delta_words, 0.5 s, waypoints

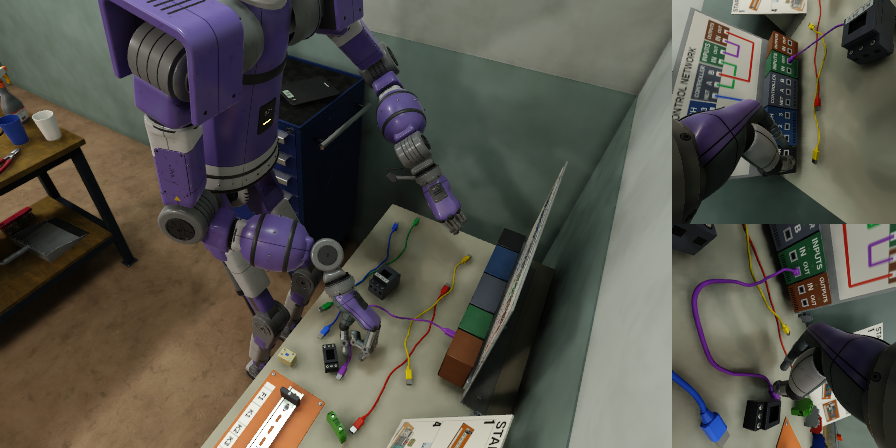R 58 823 446, -20 82 -54, 93 0 -36, 10, tips 15 29 124, 15 64 125, 6 44 74, -10 40 66. L 313 739 750, 56 82 10, -17 0 98, 7, tips 15 -31 124, 15 -62 125, 6 -43 74, -10 -40 66. Base. Camera 1526, 2 70 71, 100 -2 0

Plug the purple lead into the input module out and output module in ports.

R right 2 down 20 near 11 tipaway 0 open 1t500500500i499500500m500500500r500500501 L right 0 open 1i500500500m500500500r500500500 B500500500
